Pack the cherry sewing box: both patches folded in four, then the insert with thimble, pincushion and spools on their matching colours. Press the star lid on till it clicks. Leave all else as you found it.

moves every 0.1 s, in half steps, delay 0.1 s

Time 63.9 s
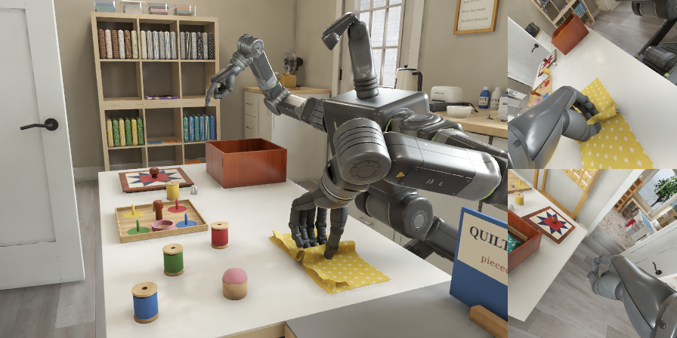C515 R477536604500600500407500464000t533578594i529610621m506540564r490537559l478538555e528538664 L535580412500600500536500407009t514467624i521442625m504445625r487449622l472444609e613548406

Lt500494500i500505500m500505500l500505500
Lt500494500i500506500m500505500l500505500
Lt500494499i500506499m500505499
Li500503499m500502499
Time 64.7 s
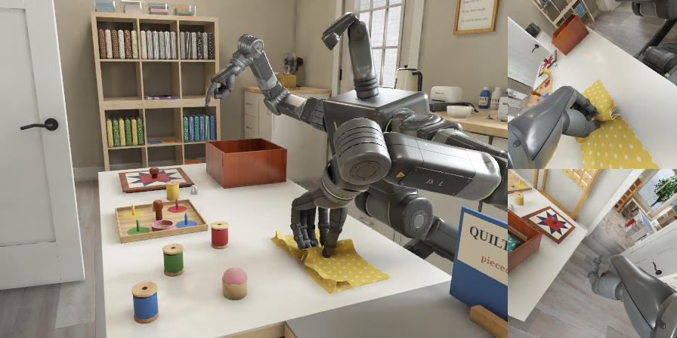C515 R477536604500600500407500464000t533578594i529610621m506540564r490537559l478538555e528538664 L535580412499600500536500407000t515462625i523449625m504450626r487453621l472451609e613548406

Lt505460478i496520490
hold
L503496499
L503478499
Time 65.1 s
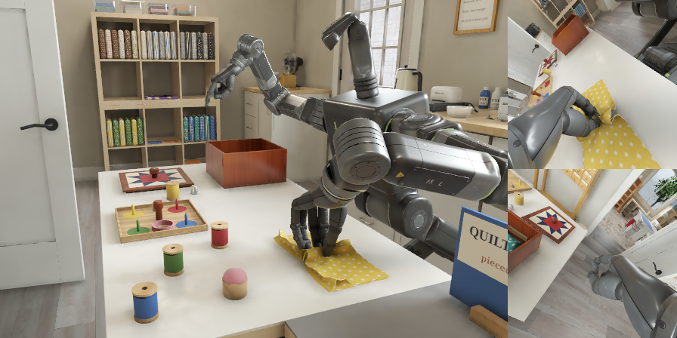C515 R477536604500600500407500464000t533578595i529610621m506540564r490537559l478538555e528538664 L535580412500600500536500407000t515462625i521448626m509450626r487453621l472451609e613548406

L502458501
L502446504
L501440506e487484498
R502498501 L499436509502500501500
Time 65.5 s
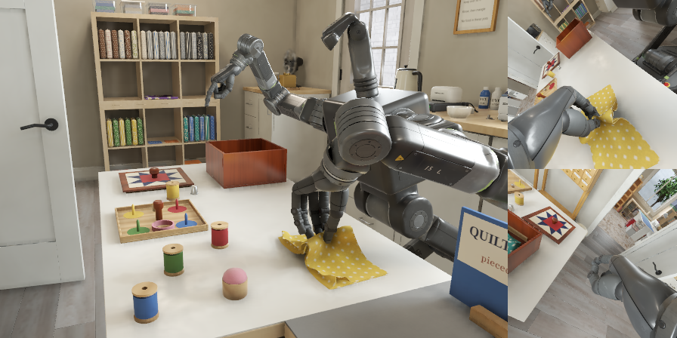C515 R477535604500600500407500464000t533578594i529610621m506540564r490537559l478538555e528538664 L535571413500600500536500407000t515461625i521448626m508450626r487453621l472451609e611547405

L498430513
L498426518504500501500
L497422519
L496422521504500501500
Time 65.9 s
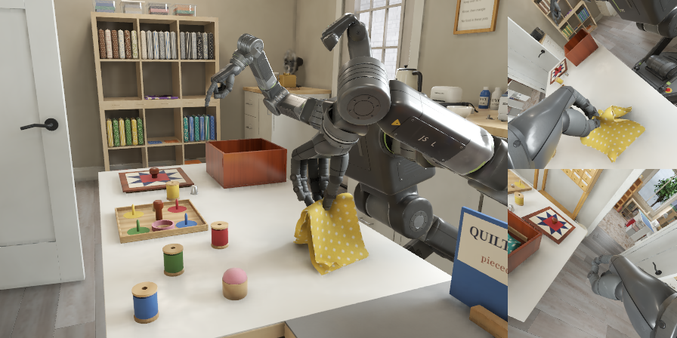C515 R477535604500600500407500464000t533578594i529610621m506540564r490537559l478538555e528538664 L534557415499600502536502407000t515461625i521448626m508450626r487453621l472451609e607544405

L494422523503500502500
L497420522503500502500
L498438518
L499470509
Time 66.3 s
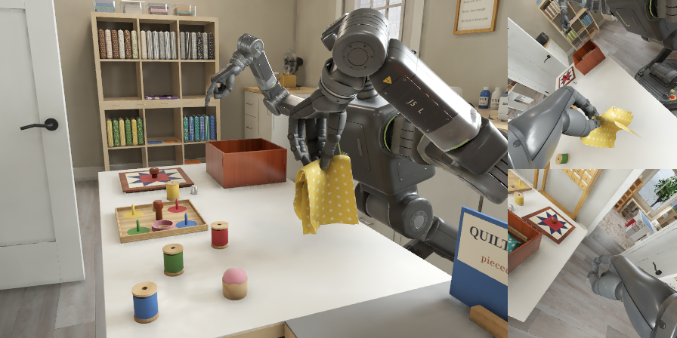C515 R477535604500600500407500464000t533578594i529610621m506540564r490537559l478538555e528538664 L533539420498600504536505407000t515461625i521448626m508450626r487453621l472451609e598539405

L501492503i498522489
hold
hold
hold
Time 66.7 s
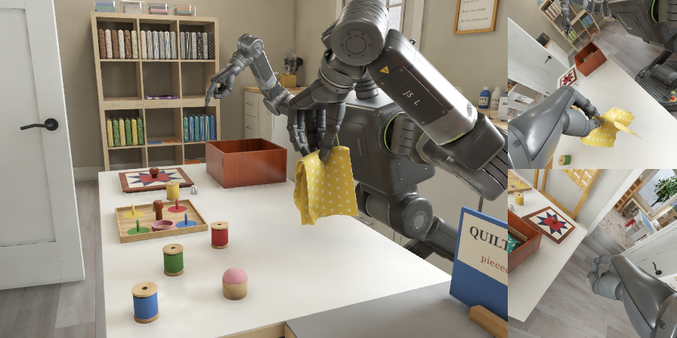C515 R477535604500600500407500464000t533578594i529610621m506540564r490537559l478538555e528538664 L533538420498600504536505407000t515461625i522448626m508450626r487453621l472451609e597539406

hold
L503500499
L504500498
hold
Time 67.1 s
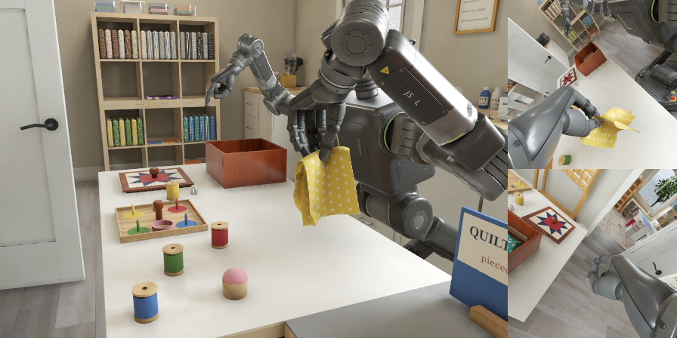C515 R477535604500600500407500464000t533578594i529610621m506540564r490537559l478538555e528538664 L533539420498600504536505407000t515461625i522448626m508450626r487453621l472451609e598539406

hold
hold
hold
hold
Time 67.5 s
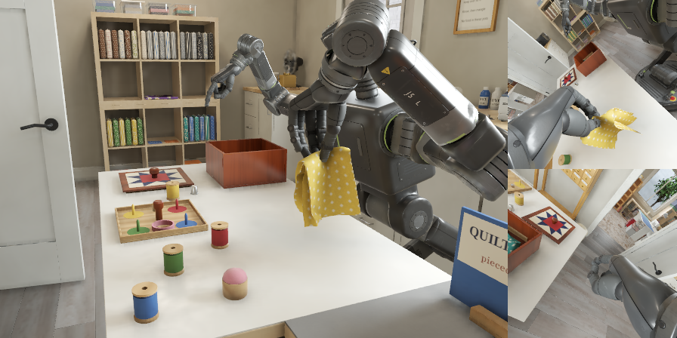C515 R477535604500600500407500464000t533578594i529610621m506540564r490537559l478538555e528538664 L533539420498600504536505407000t515461625i522448626m508450626r487453621l472451609e598539406

L490496544e497494501
L479494585
L475494606
L475494606500500500500
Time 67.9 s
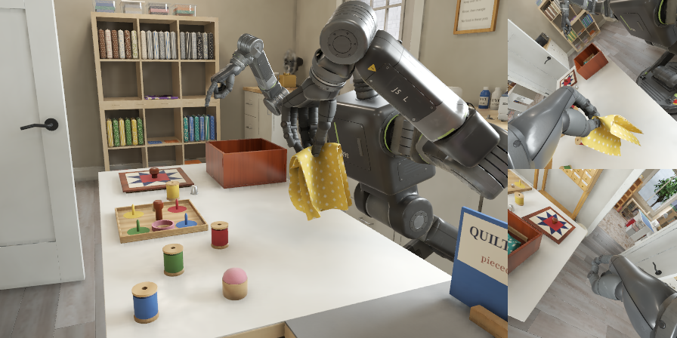C515 R477535604500600501407500464000t533578594i529610621m506540564r490537559l478538555e528538664 L530538431498600504536504407000t515461625i522448626m508450626r487453621l472451609e597538406

L474494603498500499500
L474492603e457486510
L476492604
L477492603500498500500
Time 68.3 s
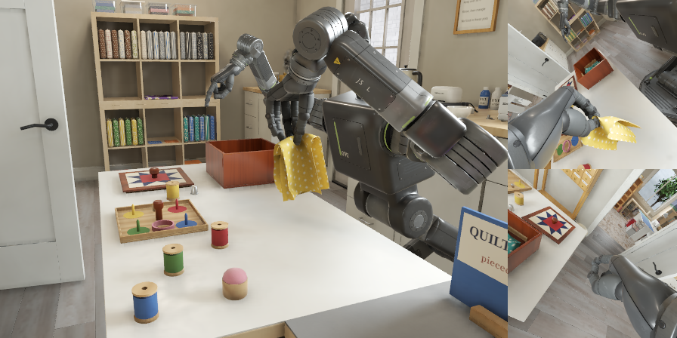C515 R476535604500600500407500464000t533578594i529610621m506540564r490537559l478538555e528538664 L524537453499600503536503407000t515461625i522448626m508450626r487453621l472451609e588537407

L476496602
L474494603500500500500e436480524
L476494602e438474528
L476494602499500502500
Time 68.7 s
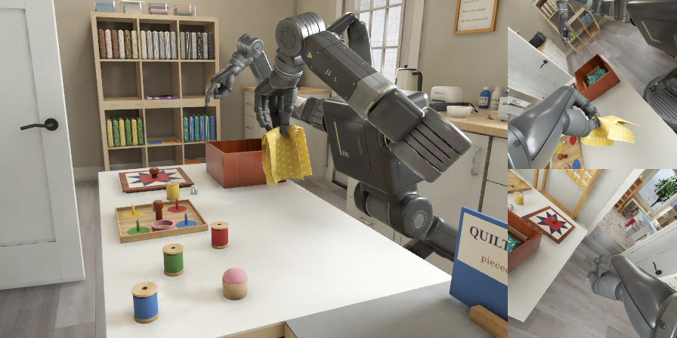C515 R476536604500600501407500464000t533578595i529610621m506540564r490537559l478538555e528538664 L518536475500600502536502407000t515461625i522448626m508450626r487453621l472451609e576533411

L477492600499500502500
L478496598
L476500594
L474506589e447480544
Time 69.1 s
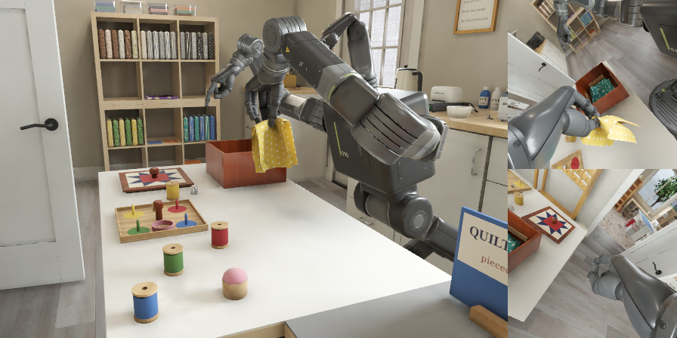C515 R477535604500600500407500464000t533578595i529610621m506540564r490537559l478538555e528538664 L513536496500600501536501407000t515461625i522448626m508450626r487453621l472451609e561528419

L474510582503500502500
L474514574505500503500
L475520570506500502500
L476524568506500502500
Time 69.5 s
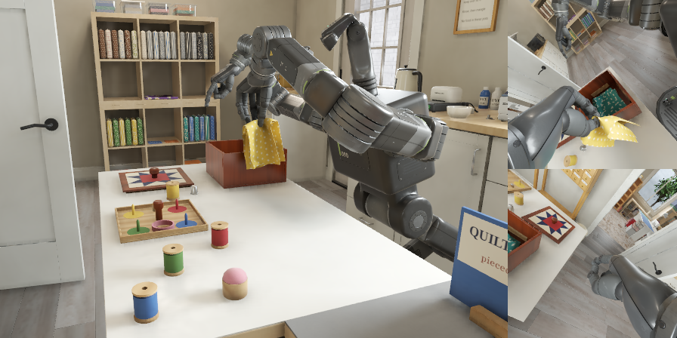C515 R476536604500600500407500464000t533578594i529610621m506540564r490537559l478538555e528538664 L506539514499600503536503407000t515461625i522448626m508450626r487453621l472451609e550525429

L478530565508498503500
L480538559508498506500e473516526
L484546549508500506500e479520520
L484550545508500503500
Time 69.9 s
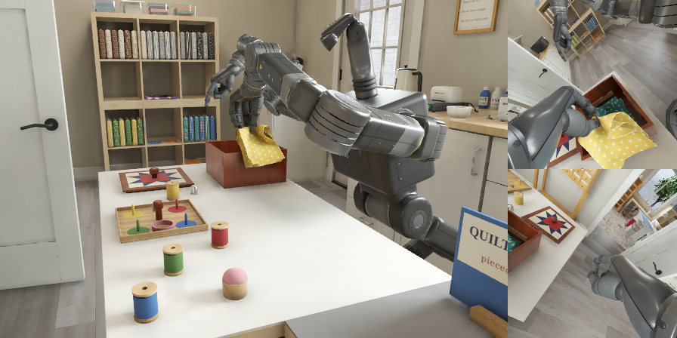C515 R476536604500600500407500464000t533578594i529610621m506540564r490537559l478538555e528538664 L501546528497600507537508407000t515461625i522448626m508450626r487453621l472451609e543528436

L486552543508500503500
L487552542509500504500
L486550539511500505500
L487548537511500505500
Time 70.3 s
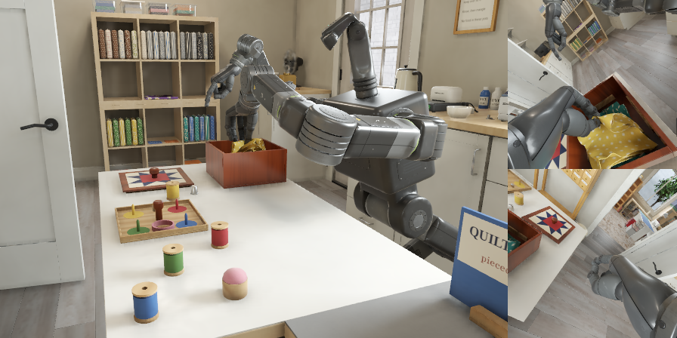C515 R476536604500600500407500464000t533578594i529610621m506540564r490537559l478538555e528538664 L497559538495599514536515408000t515461625i522448626m508450626r487453621l472451609e538537440

L487546537513500506500
L489546538513500506500
L492542531511500505500e492532512
L493534522508500506500
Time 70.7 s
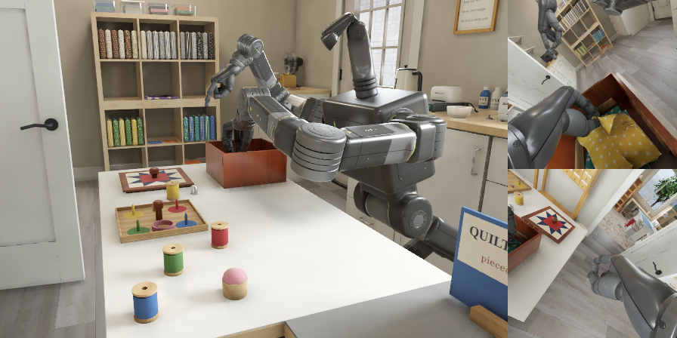C515 R476536604500600500407500464000t533578594i529610621m506540564r490537559l478538555e528538664 L494568546492597522536523409000t515461625i522448626m508450626r487453621l472451609e536543443

L498518511505500503500
hold
L503498499
hold
hold
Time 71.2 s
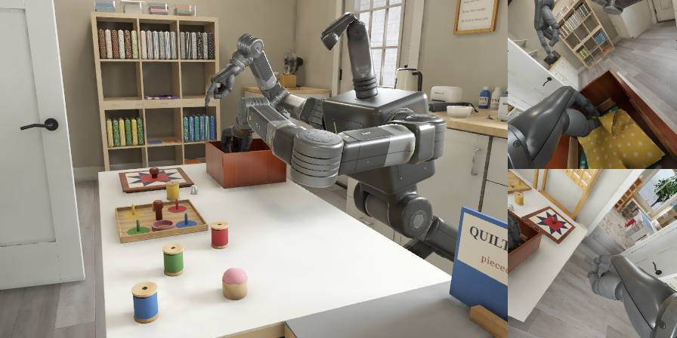C515 R476536604500600500407500464000t533578595i529610621m506540564r490537559l478538555e528538664 L493571548491597524535526410000t515461625i522448626m508450626r487453621l472451609e535547444

hold
hold
L504496498
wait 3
L502496497t504464481i498518491m497511494r500498501l500498500
L504492493t502481491i499506496m496501497r500491501l499494500
L507480490496500499500t500502498i500492499m496490499r500487501l499483501
L508464488492500497500t500511500i500487500m497487500r500485500l501487500
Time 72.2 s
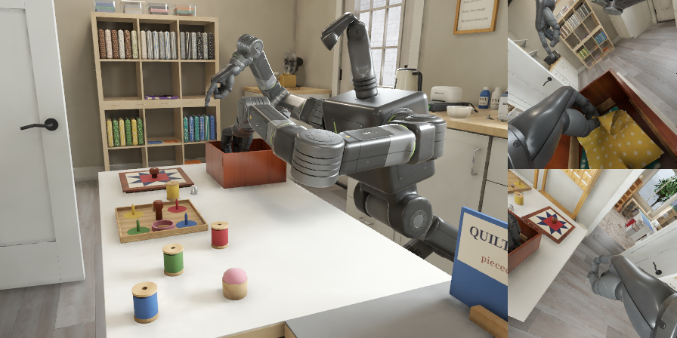C515 R476536604500600500407500464000t533578594i529610621m506540564r490537559l478538555e528538664 L494570547491597524535526410000t515460624i521447625m506448625r487448622l472447609e536546443

L505442489489500495500t500514501i500487500m498486500l501491500
L505428489484500494500t500510501i500492500m499493500r500494499l501495499
L506422487483500493500t500503500i500498500m500498500
L508424488483500493500
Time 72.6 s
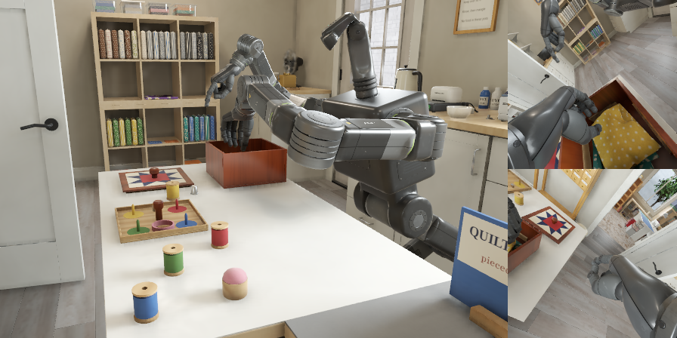C515 R476536604500600500407500464000t533578595i529610621m506540564r490537559l478538555e528538664 L494558544494599515536516408023t515472624i521434625m504434625r487435621l472434609e535538445

L506452492489500495500l500499500
L505480496i500501500e500478507
hold
L501498498
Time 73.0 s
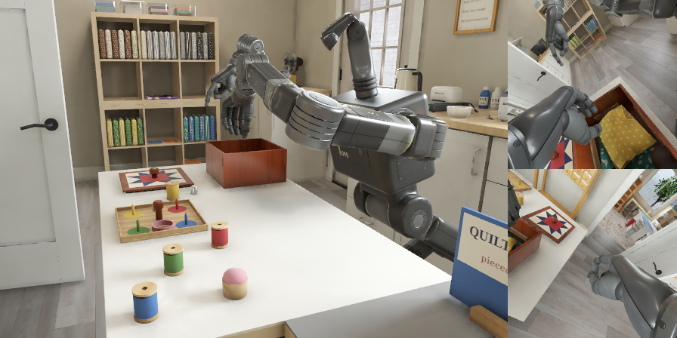C515 R476536604500600500407500464000t533578594i529610621m506540564r490537559l478538555e528538664 L495550543497600508536509407022t515472624i521434625m504435625r487435621l472432609e534529448

hold
hold
hold
Lt500504501i500494502m500498501
Lt500516502i501481503m500487502r501511493l502505498
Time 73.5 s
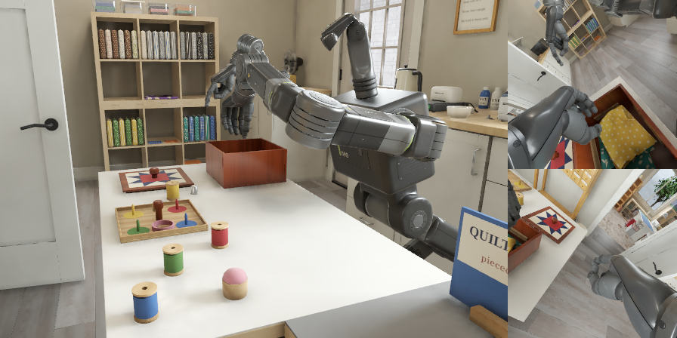C515 R476536604500600500407500464000t533578594i529610621m506540564r490537559l478538555e528538664 L495551543497600508537509407023t515472624i521435625m504434625r487435621l472432609e534528448

Lt500530501i502472501m501473502r502522476l506521488
Lt500533498i502468497m502470501r503524457l507529468
Lt500525497m502473498r502511459l504520459
Lr501502473l501507469
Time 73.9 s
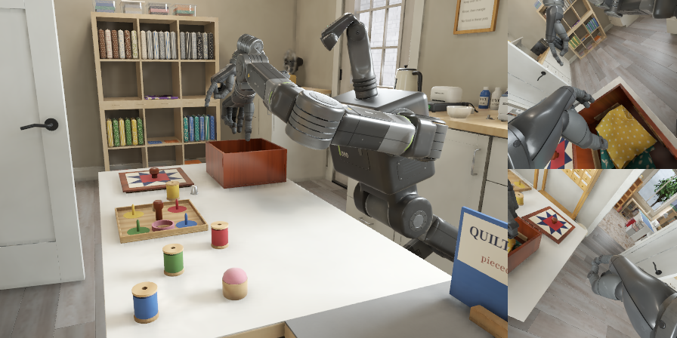C515 R476536604500600500407500464000t533578594i529610621m506540564r490537559l478538555e528538664 L495551543497600508537509407086t515504625i523400626m505405628r490460585l479460585e534528448

Ll500498486
Lr500500495l500500496
Ll500500498
Ll500500498
L500498493499498502500t500492502i500506501m500503500l500500497
